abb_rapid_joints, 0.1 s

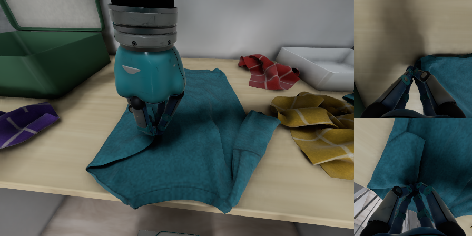R joints 79 12 -75 103 -106 89 27, 308 57 846, 2 5 -100, -21 -98 -5, 0, tips 0 -6 124, 9 0 125, 0 5 127, -4 0 123. L joints 76 24 -58 39 -109 84 -18, 638 199 838, 7 -1 -100, 70 -71 5, 0, tips 0 4 125, 5 0 127, 0 -5 127, -6 0 125. Torso joints 403. Base. Head 5 42. Camera 161 7 1002, 74 7 -67, 9 -100 0
T_ROB_R: MoveAbsJ [79.3,12.2,-75.4,103.1,-105.7,88.8,27.1], vmax, fine, tool0;
T_ROB_R: g_MoveTo 0.0;
T_ROB_R: Set_thumb [0.0,-5.8,123.6];
T_ROB_R: Set_index [9.2,0.0,125.2];
T_ROB_R: Set_middle [0.0,4.7,127.1];
T_ROB_R: Set_ring [-4.0,0.0,123.0];
T_ROB_L: MoveAbsJ [76.5,24.2,-57.7,39.3,-109.5,84.2,-17.7], vmax, fine, tool0;
T_ROB_L: g_MoveTo 0.0;
T_ROB_L: Set_thumb [0.0,3.5,125.1];
T_ROB_L: Set_index [5.4,0.0,127.5];
T_ROB_L: Set_middle [0.0,-4.6,127.1];
T_ROB_L: Set_ring [-5.8,0.0,124.9];
Set_torso [403.5];
Set_base [0.0,0.0,0.0];
Set_head [5.1,41.9];

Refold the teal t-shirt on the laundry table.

T_ROB_R: MoveAbsJ [79.5,12.4,-75.0,103.4,-105.3,89.0,27.1], vmax, fine, tool0;
T_ROB_R: Set_thumb [0.0,23.1,99.7];
T_ROB_R: Set_index [-32.4,0.0,84.8];
T_ROB_R: Set_middle [0.0,-41.2,84.1];
T_ROB_R: Set_ring [31.1,0.0,87.1];
T_ROB_L: MoveAbsJ [77.1,23.7,-57.7,37.9,-109.3,84.2,-18.5], vmax, fine, tool0;
T_ROB_L: Set_thumb [0.0,-13.2,110.2];
T_ROB_L: Set_index [-20.1,0.0,103.4];
T_ROB_L: Set_middle [0.0,19.4,103.3];
T_ROB_L: Set_ring [15.1,0.0,104.0];
Set_base [0.1,0.0,0.0];
Set_head [5.0,41.8];
